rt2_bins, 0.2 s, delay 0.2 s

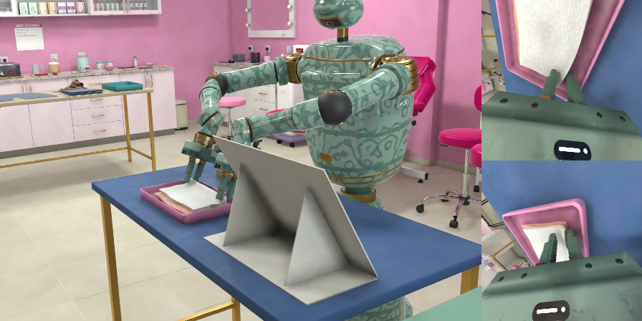R 585 -170 42, 42 3 -91, -91 2 -42, 20. L 586 42 38, 42 2 -91, -91 0 -42, 20. Base. Camera 1339 1358 527, -51 -82 -24, -85 53 -3

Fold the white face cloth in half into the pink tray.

0 126 127 132 128 128 128 209 126 128 132 128 128 128 208 128 128 128
